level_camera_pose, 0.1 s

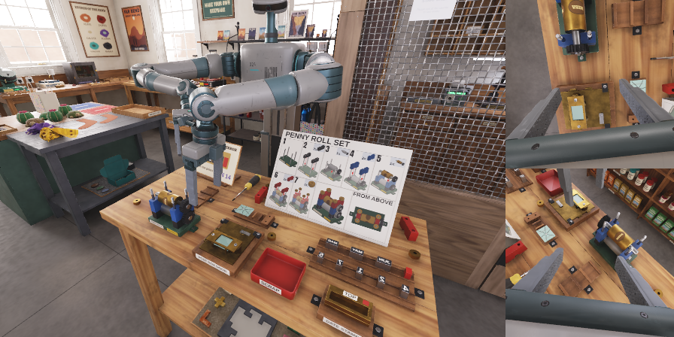R -221 331 785, 15 73 -67, -98 0 -21, 93. L -144 374 578, -10 99 5, 46 0 89, 104. Base. Camera 538, 0 46 89, 100 1 0
R445583446515573433402500479093 L464593395490599505546500589104 B500500500

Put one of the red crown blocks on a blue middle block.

R460591442528576442410500457093 L481594387484598508544500590104
